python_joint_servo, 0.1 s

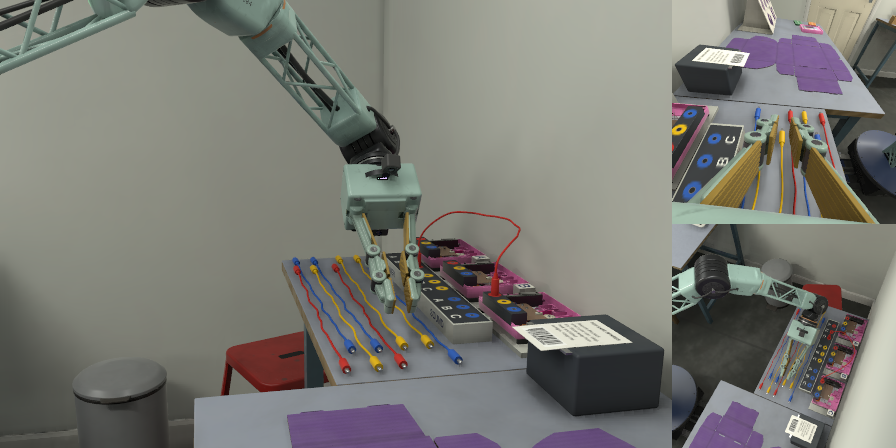R joints -34 62 68 -41 92 -37, 822 269 70, -6 -83 -56, -100 7 0, 20. Torso joints 36. Base. Camera 550 -660 385, 19 96 -21, 98 -19 0
arm.servo_j([-0.594, 1.082, 1.195, -0.710, 1.601, -0.642])
arm.gripper.move(0.020)
torso.move(0.036)
base.move(0.000, 0.000, 0.000)

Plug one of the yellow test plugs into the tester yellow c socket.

arm.servo_j([-0.609, 1.087, 1.250, -0.782, 1.576, -0.633])
